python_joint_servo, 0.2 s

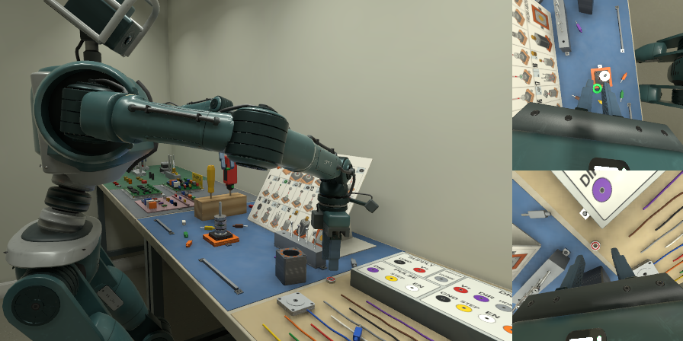R joints 83 39 -101 78 88 -75 54, 532 -241 56, -2 -1 -100, -25 -97 1, 49. L joints 84 61 -78 121 107 -72 -35, 379 141 227, -2 -50 -87, -100 6 -1, 17. Torso joints 391. Base. Camera 144 -908 386, 30 94 -16, 95 -30 1
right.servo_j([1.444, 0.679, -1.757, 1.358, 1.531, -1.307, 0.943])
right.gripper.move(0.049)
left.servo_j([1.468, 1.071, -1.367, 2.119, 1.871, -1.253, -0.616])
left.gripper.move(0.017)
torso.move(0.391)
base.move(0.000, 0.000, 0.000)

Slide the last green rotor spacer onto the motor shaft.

right.servo_j([1.445, 0.680, -1.757, 1.361, 1.530, -1.308, 0.946])
left.servo_j([1.417, 0.986, -1.386, 2.148, 1.846, -1.239, -0.685])
left.gripper.move(0.013)
